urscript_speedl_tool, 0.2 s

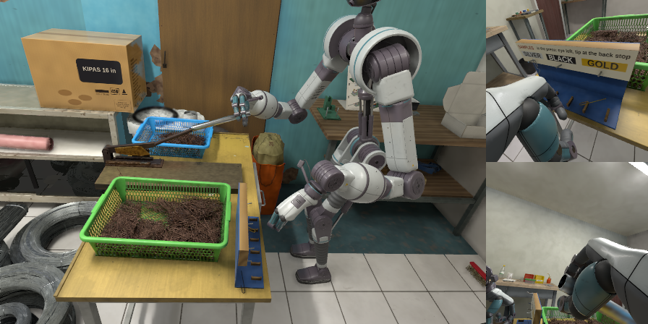R 43 523 1190, 15 48 -87, -34 -80 -50, 25, tips 21 36 153, 30 80 154, 6 81 154. L 188 756 821, -19 94 27, 68 -7 73, 9, tips 24 -37 133, 26 -79 135, 9 -54 92. Base. Camera 816, 4 53 85, 100 -8 0

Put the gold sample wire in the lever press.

speedl(in_tool([0.000, 0.000, 0.000, 0.00, 0.00, 0.00]), a=5) # right
rq_move(235) # right
set_thumb([0.000, 0.000, 0.000]) # right
set_index([0.000, 0.000, 0.000]) # right
set_middle([0.000, 0.000, 0.000]) # right
speedl(in_tool([0.109, -0.118, 0.092, -0.09, -0.11, -0.52]), a=5) # left
rq_move(234) # left
set_thumb([0.000, 0.000, 0.000]) # left
set_index([0.000, 0.000, 0.000]) # left
set_middle([0.000, 0.000, 0.000]) # left
set_base([0.000, 0.000, 0.00])
